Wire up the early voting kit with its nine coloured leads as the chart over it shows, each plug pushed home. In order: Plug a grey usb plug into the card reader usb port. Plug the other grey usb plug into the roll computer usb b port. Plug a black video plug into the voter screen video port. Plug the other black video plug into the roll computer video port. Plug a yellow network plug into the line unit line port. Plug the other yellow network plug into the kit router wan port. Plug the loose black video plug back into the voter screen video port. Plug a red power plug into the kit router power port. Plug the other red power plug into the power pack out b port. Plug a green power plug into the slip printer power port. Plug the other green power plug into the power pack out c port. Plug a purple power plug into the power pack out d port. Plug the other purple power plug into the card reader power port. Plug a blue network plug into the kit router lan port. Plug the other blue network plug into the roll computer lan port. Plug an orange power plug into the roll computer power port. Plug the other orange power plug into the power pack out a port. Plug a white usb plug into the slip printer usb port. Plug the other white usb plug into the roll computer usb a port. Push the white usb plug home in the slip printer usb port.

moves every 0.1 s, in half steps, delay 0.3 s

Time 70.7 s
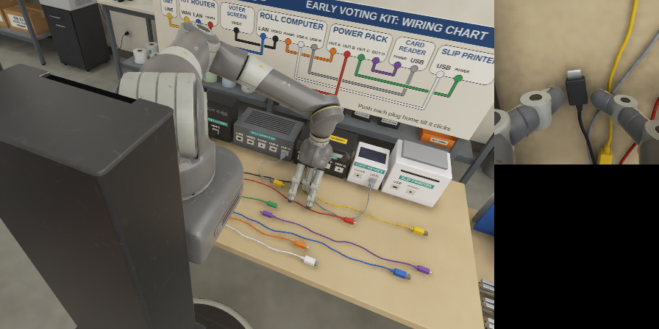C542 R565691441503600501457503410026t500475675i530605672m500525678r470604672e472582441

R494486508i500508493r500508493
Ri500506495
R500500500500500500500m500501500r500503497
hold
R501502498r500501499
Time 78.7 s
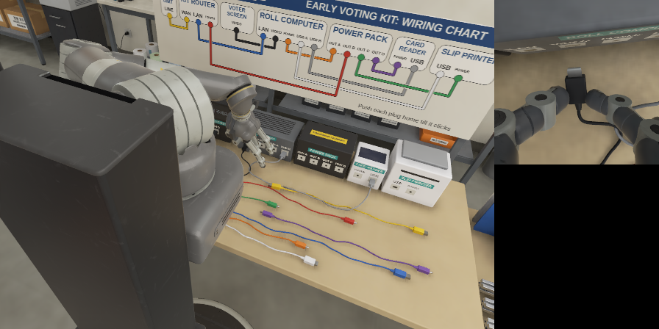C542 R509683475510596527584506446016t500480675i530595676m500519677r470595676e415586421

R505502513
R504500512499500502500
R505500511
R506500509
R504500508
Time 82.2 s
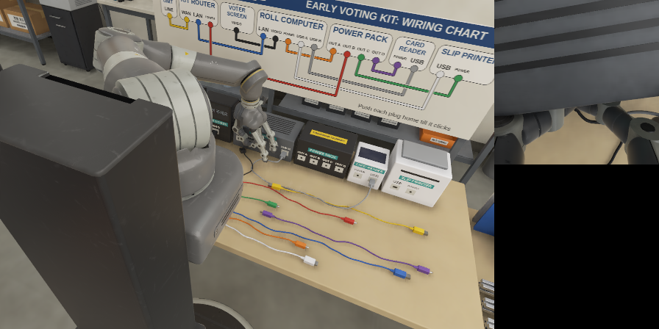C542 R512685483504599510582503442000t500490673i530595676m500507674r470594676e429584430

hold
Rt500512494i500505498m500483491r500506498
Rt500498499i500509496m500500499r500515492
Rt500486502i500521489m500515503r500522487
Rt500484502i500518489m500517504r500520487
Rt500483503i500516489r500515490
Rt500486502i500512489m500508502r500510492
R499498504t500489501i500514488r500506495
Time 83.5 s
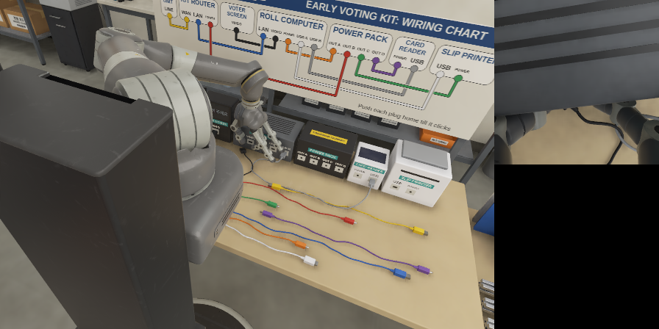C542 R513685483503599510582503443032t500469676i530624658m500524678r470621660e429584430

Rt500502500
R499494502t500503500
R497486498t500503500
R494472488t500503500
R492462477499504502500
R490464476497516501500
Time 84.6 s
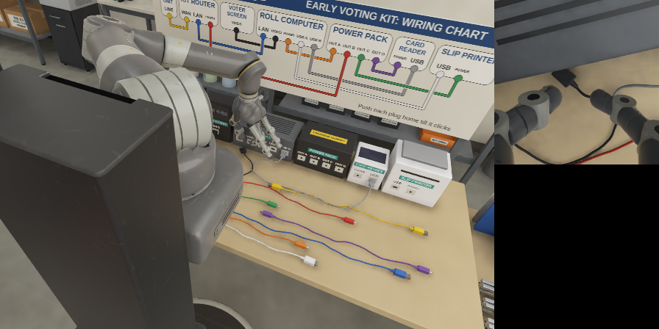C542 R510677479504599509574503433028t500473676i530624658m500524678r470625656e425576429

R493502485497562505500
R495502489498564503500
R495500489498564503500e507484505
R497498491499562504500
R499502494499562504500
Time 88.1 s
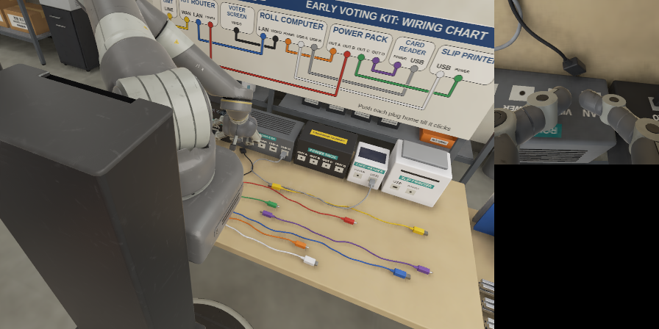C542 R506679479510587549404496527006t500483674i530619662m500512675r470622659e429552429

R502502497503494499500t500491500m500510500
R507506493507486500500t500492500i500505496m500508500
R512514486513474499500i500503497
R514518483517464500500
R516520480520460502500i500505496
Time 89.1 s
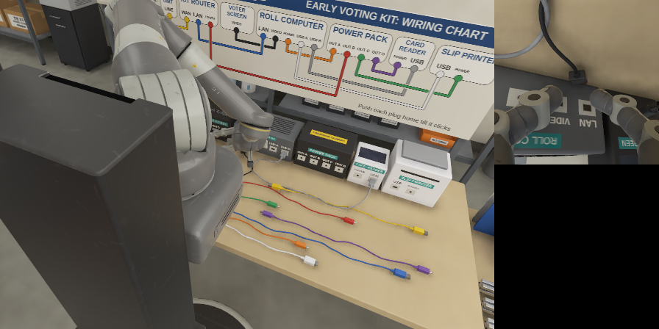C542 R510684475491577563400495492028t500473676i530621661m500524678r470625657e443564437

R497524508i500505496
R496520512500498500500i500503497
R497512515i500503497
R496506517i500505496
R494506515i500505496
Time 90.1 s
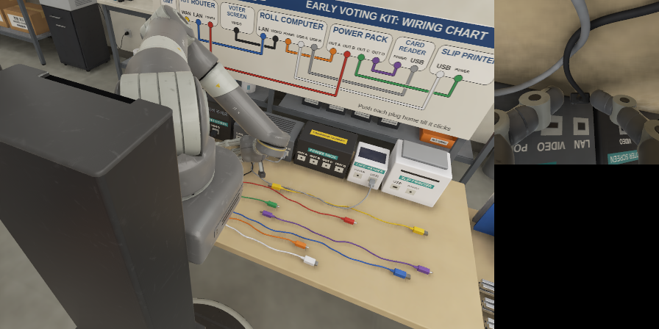C542 R510692478477571567404494473026t500475675i530622659m500524678r470625657e457574440

Rt500504500m500495500
Rt500504500m500495500
Rt500504500
Rt500501500i500499501m500497499r500499501
Rt500504499i500496504m500493497r500495504
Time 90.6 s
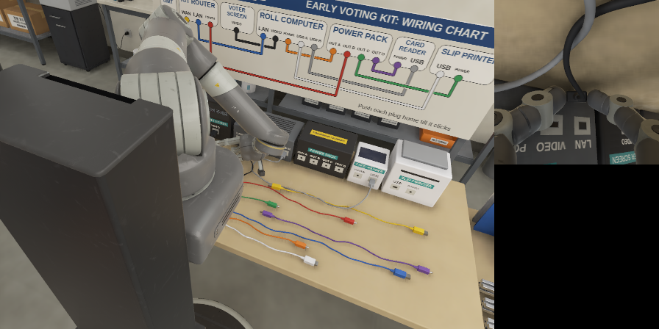C542 R510692479477570567404495473020t500477676i530625657m500520678r470625657e456574440

Rt500507497i500493506m500489495r500493506
Ri500492506r500492506
Rt500508497i500490508m500489496r500492506
Ri500493505r500492506
Ri500495504r500492505
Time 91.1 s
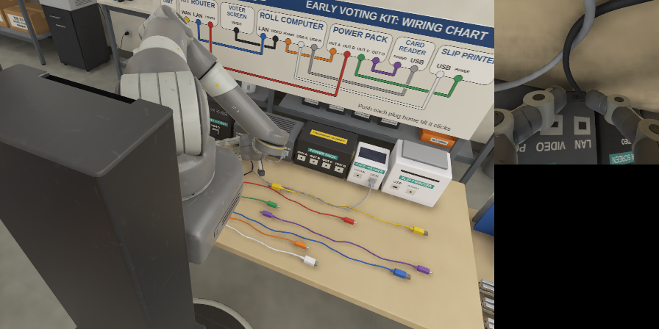C542 R510692479477570567404495473017t500478676i530622660m500518678r470621660e456574440

Ri500495503r500492505
R496508495i500496503m500490497r500492505
R494508488r500492505
R488506475i500494504r500492505e489506498
R483508464i500497502r500491504
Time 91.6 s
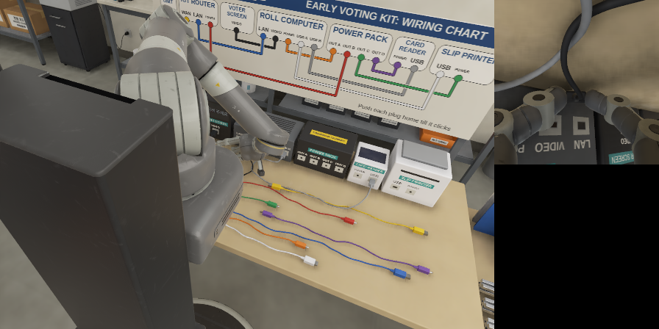C542 R510692480476570567404493472016t500478675i530612667m500518677r470609668e456574440

R481508460
R482508459i500498501r500495502
R482508459
R482508459
R484508467i500496503m500489496
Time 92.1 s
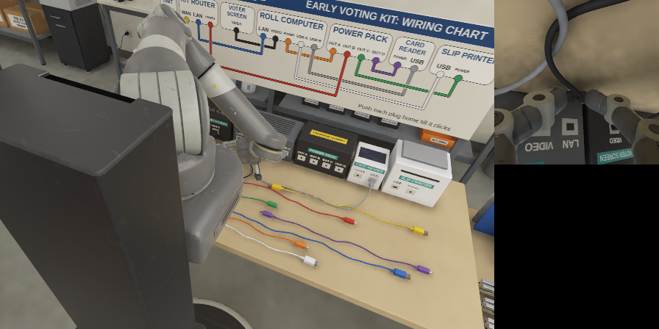C542 R507692473476570567404492473016t500479675i530609670m500518678r470596675e455574440

R488508475t500506498i500496502m500491497
R493508485t500503499i500498501m500496499
Rt500499500i500502499m500501500
R497508493t500498500i500501499m500502500
Rt500496500m500503500
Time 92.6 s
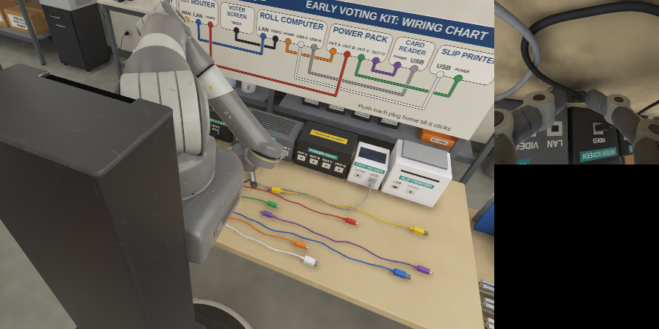C542 R503692465476570567404492473016t500479675i530607671m500518678r470595676e455572440

Rt500496500m500503500
hold
Rt500496501i500499501
Rt500496501i500498502
hold
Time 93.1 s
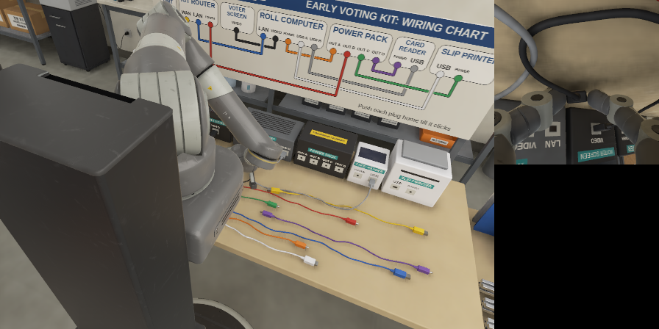C542 R503692464476570567404492473022t500477675i530608670m500522678r470595676e455572440

Rt500495501i500499501
Ri500501500
Rt500495501i500499500
Ri500498501
Rt500495502i500495503
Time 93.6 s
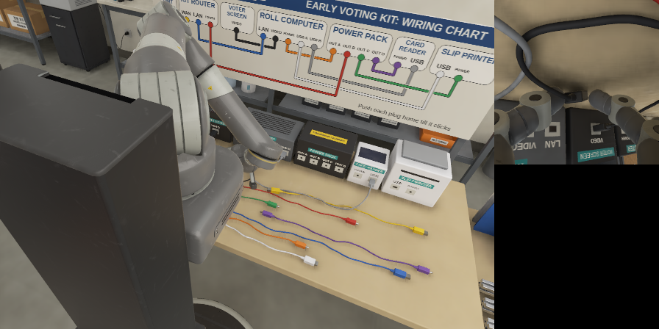C542 R503692464475570567404492473024t500476675i530608670m500523678r470595676e455572440

Ri500494503
Ri500502498
R503500499e489506498
R503490499i500504497e485498497
R501476503496498495500i500504496e472482495
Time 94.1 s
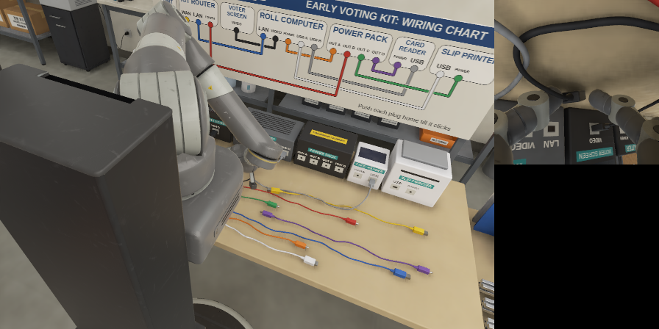C542 R502692464475570566404492472027t500473675i530605672m500523678r470595676e455572440

R499464504490496493500t500503500i500507495m500501500r500504498
R497468508476494489500i500510493r500515492
R496478517461490483500i500516489r500517491
R495484521453486477500t500501500m500501500r500521487
R497486522451486473500i500511492r500517488
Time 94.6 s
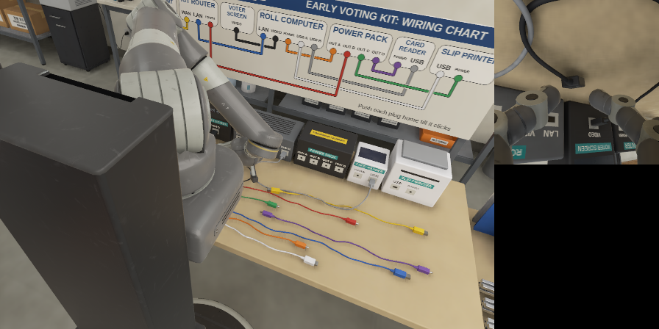C542 R503686464477578559405494471028t500472676i530605672m500524678r470599674e446567438

R497488522449488472500r500512491e419524463
R495488521452488471500i500505496r500507494
R497490518461490475500i500505495
R499494512474494482500i500505495
R501498506485496490500i500505496
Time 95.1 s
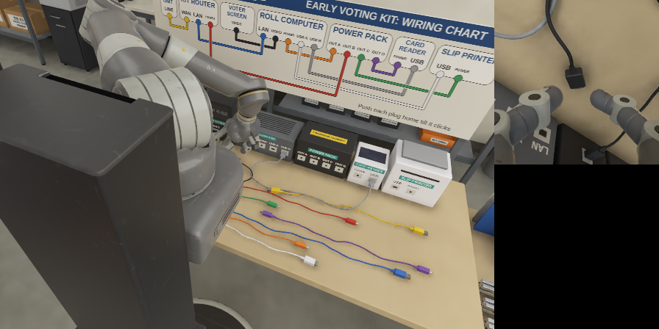C542 R502683469490598520408499461028t500474676i530619662m500524678r470622659e427568430

hold
Ri500505496
Ri500504496
hold
R501502498500492500500i500501499
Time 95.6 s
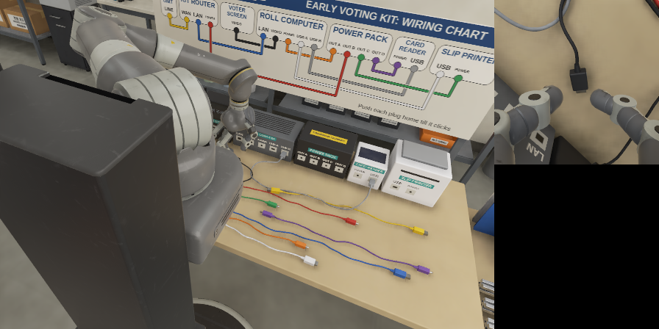C542 R502682471501600503410502456028t500474676i530622660m500524678r470624657e421572427

R501504496500482500500
R503510492500468500500e493520495
R504514491502456501500e498532496
R503520492502460501500e498528496
R501528496500474500500e499522497
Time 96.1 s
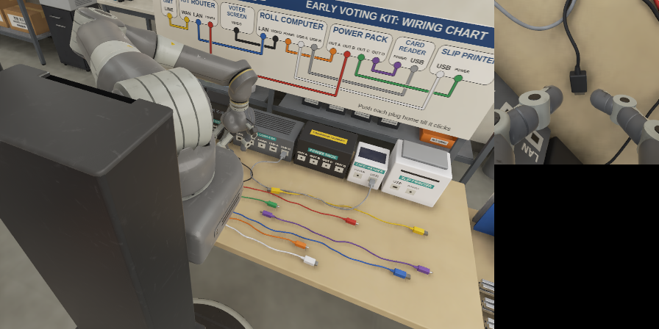C542 R502682470501600503415502447028t500474676i530625657m500524678r470624657e421573427

R501530496500486500500e501522498
R501524498e501516498
R501520498e503514499
R500518500
R499514502
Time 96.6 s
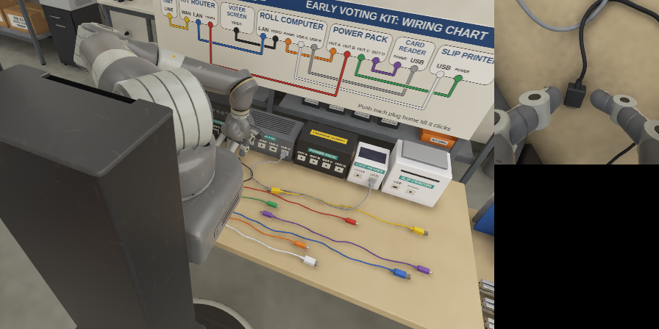C542 R502689468500600503432502427028t500474676i530624657m500524678r470624657e421581426

R500508500t500503500m500497500
R500506500t500506500m500495500
hold
Rt500506500
Rt500506500m500496501
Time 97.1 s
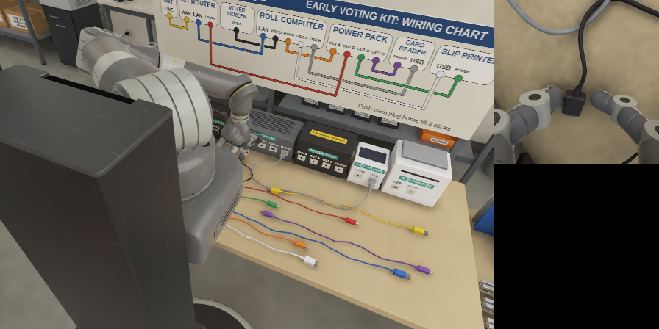C542 R502692468500600503432502427026t500474676i530624657m500524678r470624657e422583426

Rt500503499m500496499
Rt500507497i500495504m500489496r500494505
Rt500511495i500493506m500483493r500493506
Ri500493506r500492506
R499506497t500511496i500492506m500483494r500492506
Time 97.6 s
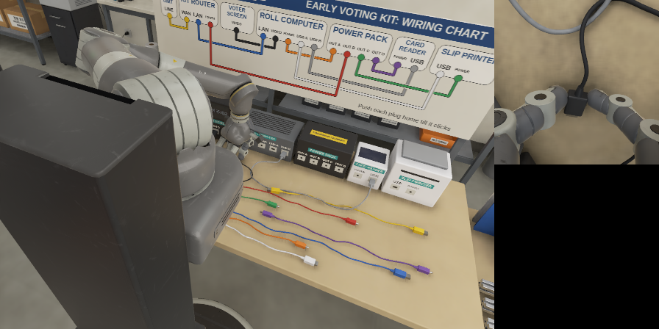C542 R502692468500600504432503427018t500479676i530624658m500520678r470624658e422583426

Ri500492506r500492506
Ri500492506r500492505
Ri500492505r500492505
Ri500492505r500492505
R499502497i500493504r500492505
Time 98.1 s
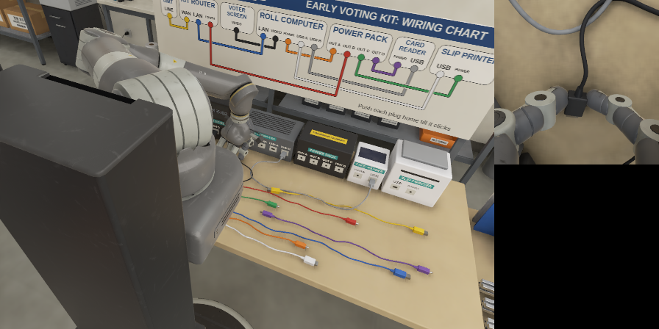C542 R502692468500600504432503427016t500480675i530612667m500519677r470611667e422583426

R499498497i500492504r500492505
R500488500r500491504
R500476500500502500500i500494503r500494503
R499470497502512501500i500494503r500495502
R502470494502524501500
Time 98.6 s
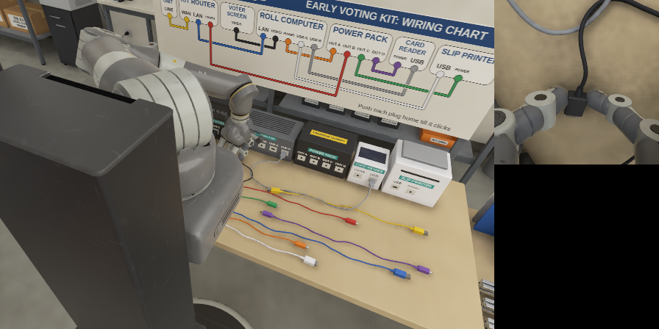C542 R502692468500600503432502427016t500480675i530602673m500519677r470601674e422583426

R501472491502538501500e497474501
R501476488502550501500
R501480488502554501500
R501480488504554501500
R502478487504552501500e491470496
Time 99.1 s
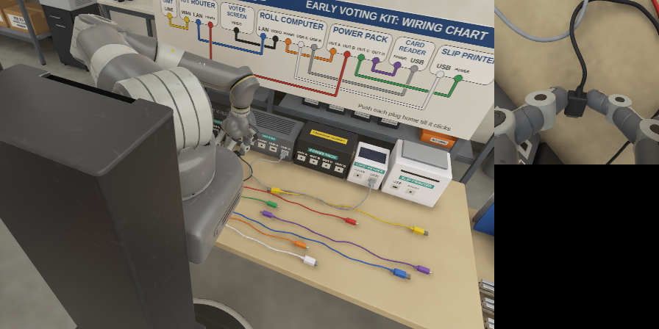C542 R503684467500600505417503445016t500480675i530595676m500519677r470595676e420576426

R500478486503552499500
R499480487503554499500
R501482488503554499500
R506490499501544498500e501484498
R508502513500534500500e505502503
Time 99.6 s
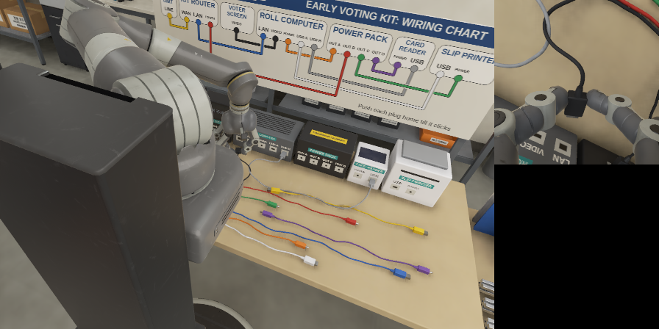C542 R503678463503600509400503500016t500480675i530595676m500519677r470595676e418564425

R515520527500520500500
R522534542
R521536546500500500500
R519524542
R514512532
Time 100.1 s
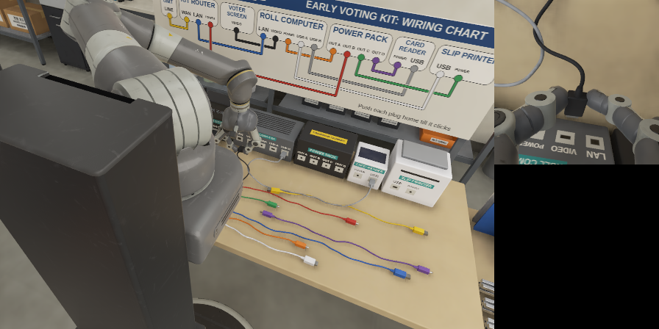C542 R505680467506599508404504527016t500480675i530595676m500519677r470595676e420564426

R510504521
R505502511
hold
hold
hold
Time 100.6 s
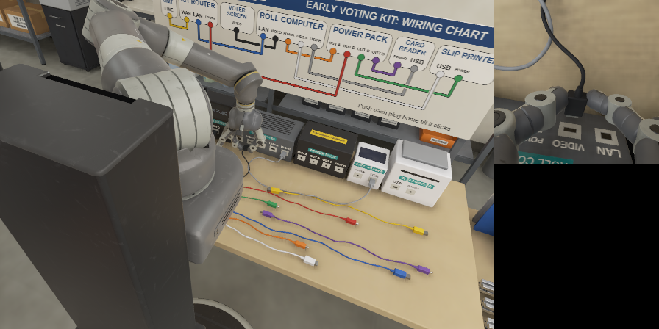C542 R510685476506600508404504526016t500480675i530595676m500519677r470595676e428569431

hold
hold
R501500503
R503500507500502500500
R505500511
R505500511e504510501
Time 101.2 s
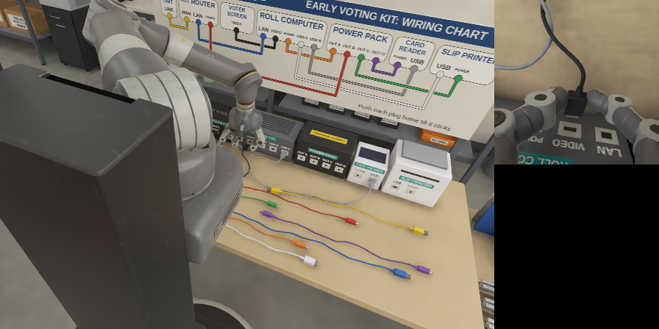C542 R510685476506599508404504526016t500480675i530595676m500519677r470595676e428569431

R505500511501502498500
R504500512
R504498512502500501500
R506500509
R503500507
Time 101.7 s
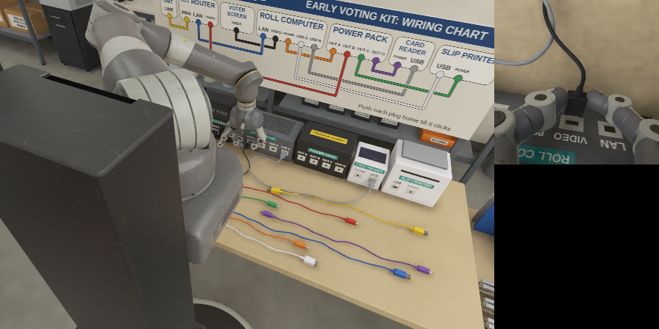C542 R511685479507599509404504528016t500480675i530595676m500519677r470595676e429570431

R501500506
hold
R501500506
hold
hold
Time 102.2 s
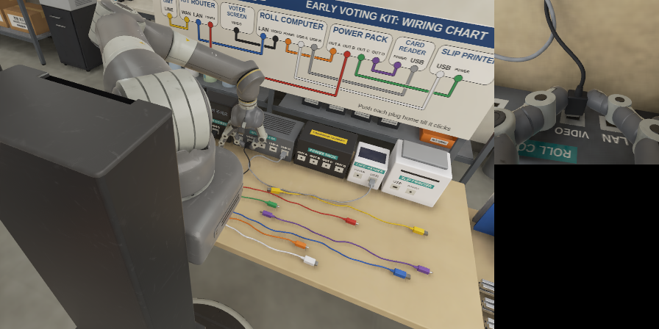C542 R511685480506599509404504528016t500480675i530595676m500519677r470595676e431570432

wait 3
R501500506t500513495i500501499m500479491r500501500
R502500508t500520492i500502499m500469485r500502499
R504500512500498500500t500521491i500501499m500467483r500501500
R506500516500496500500
R506500519i500499500r500499500
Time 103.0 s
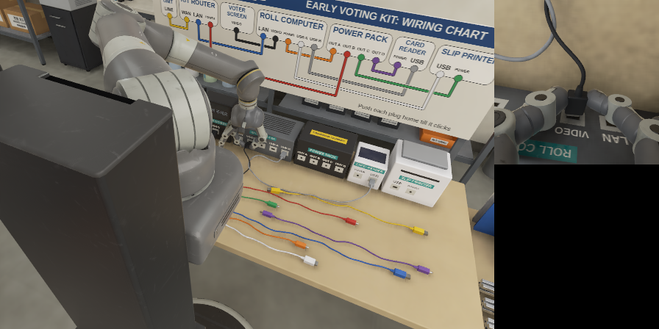C542 R511685481506599509404504528016t500480675i530595676m500519677r470595676e431570432

R508500523503498499500t500521490m500467484
R507502522
R505502518
R503502517503500499500
R503502517
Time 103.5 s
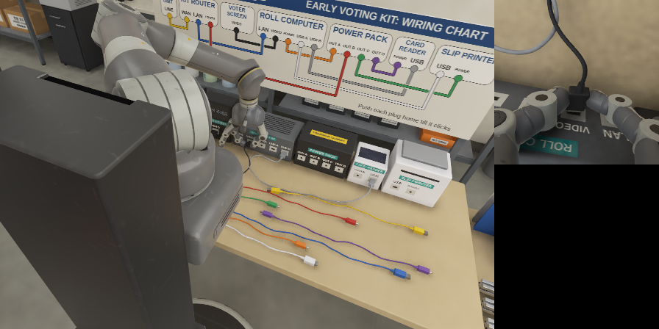C542 R512684482506600508403504526014t500481675i530595676m500519677r470596676e432571433

hold
hold
R503502514
R501502513
R499504509
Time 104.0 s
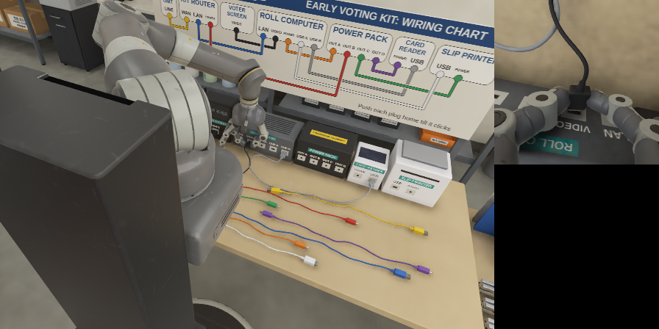C542 R512684482506599508403504524014t500482674i530595676m500519677r470595676e432571433

R498504506
R497504508
hold
R502502511
R504502515
R505502518
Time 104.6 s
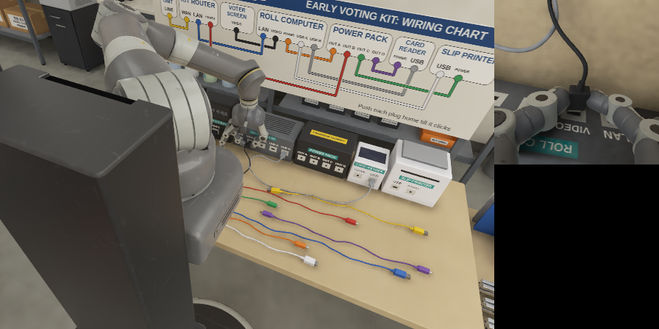C542 R512685482506599509403504525014t500482675i530595676m500519677r470595676e432571433

R505502521
R507502522
R506502523
hold
hold
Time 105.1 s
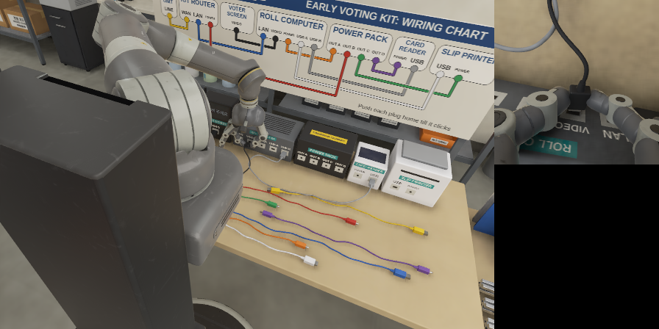C542 R512685482506599508403504525014t500482674i530595676m500519677r470595676e433571433

hold
hold
hold
hold
hold
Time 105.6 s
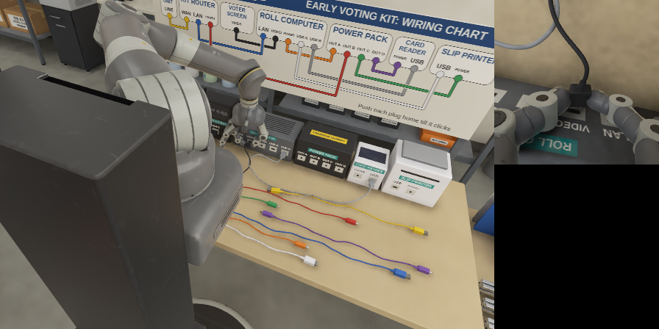C542 R512685483506599508403504523014t500482674i530595676m500520677r470595676e433571433

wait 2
R503502517
R503502514
R502500511
R500500507
R498500503
R498498503
hold
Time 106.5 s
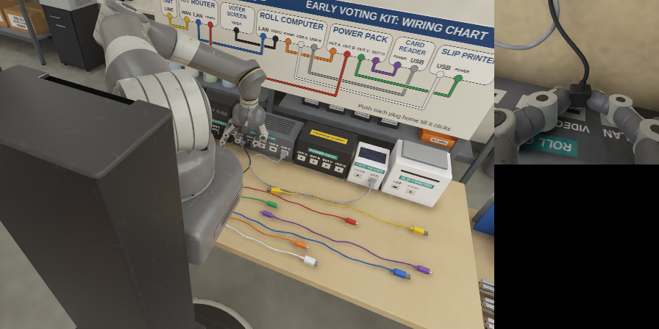C542 R512685483506599509403503523014t500482674i530595676m500520677r470595676e433570433

R501498506
R502498508
R504498512
R504498515
R505500518
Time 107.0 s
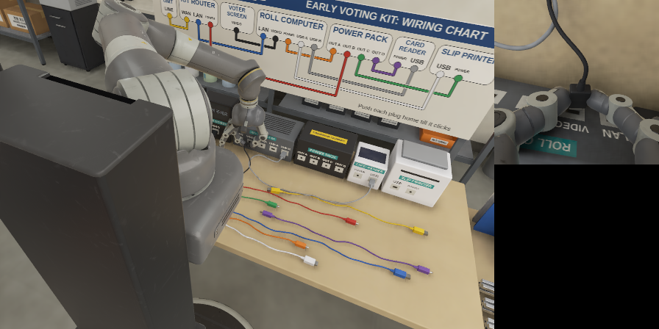C542 R512685483506599509403504524014t500482674i530595676m500520677r470595676e432570433

R506500519
hold
hold
R504500512t500516494m500471487r500500501e500508500
R501500506t500513495i500499501m500475490
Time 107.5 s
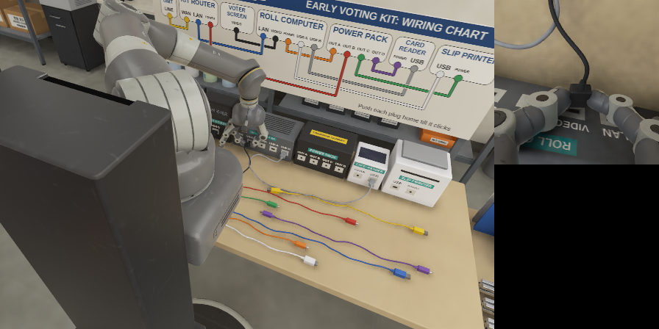C542 R512685483506599508403504523014t500482674i530595676m500520677r470595676e433570433

R496500495501504498500t500512496m500478491
R491500482500502500500t500511496m500480492r500499500
R483502469t500510496m500482493
R477502462500500500500m500483494
R473506462500496500500t500509497m500484494
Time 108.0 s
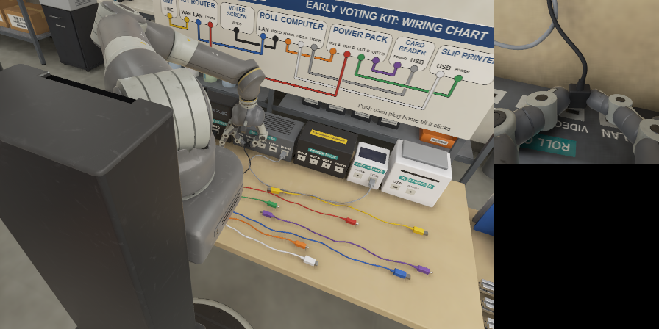C542 R511685481506599509403504523015t500481675i530594677m500520678r470595677e431570432

R472510463497492501500e468502483
R476512471494480501500m500485494e479512488
R481514482493468503500m500485495
R485516490492464504500
R488516492491466503500i500501500m500486495
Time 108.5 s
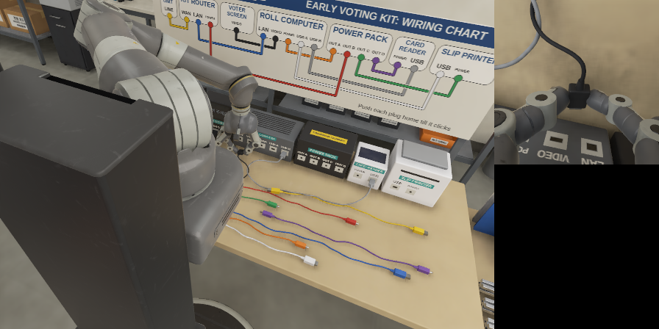C542 R505686472505600508402504518016t500481675i530594677m500520678r470594676e424569429

R493516495494478501500
R497516498497490501500
R498514499500496500500e497514498
R500510500e495510497
Re498504499
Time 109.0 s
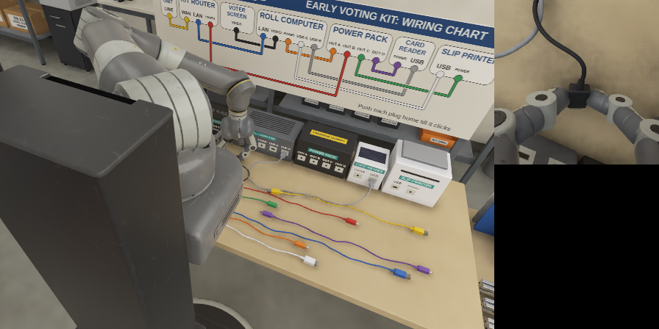C542 R501691470502600503400502490016t500481675i530595677m500520678r470594676e423573428

R500502500
hold
hold
hold
hold
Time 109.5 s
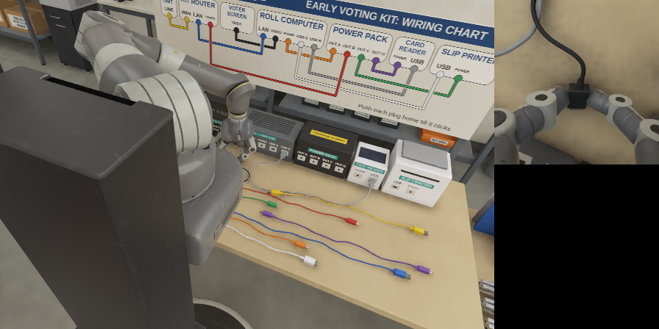C542 R501692469502600503401502489016t500481675i530595677m500520678r470594676e423575428

Rt500507498m500490497
Rt500502499m500496499
Rt500499500m500501500
Rt500498500m500502500
Rt500497500m500504500
Rt500497500m500504500
hold
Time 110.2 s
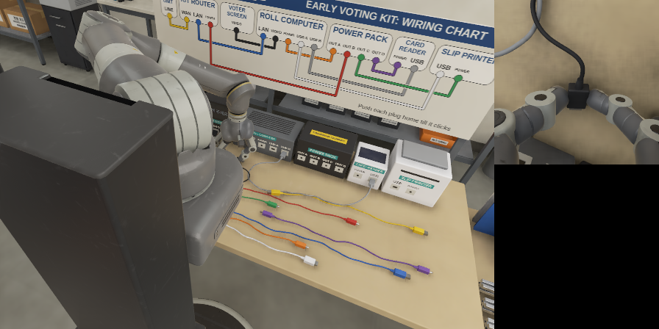C542 R501692469502600503401502489018t500479676i530595677m500520678r470594676e423575428

Rt500498499m500503500
Rm500503501
Rt500499500m500503501
hold
Rm500503501
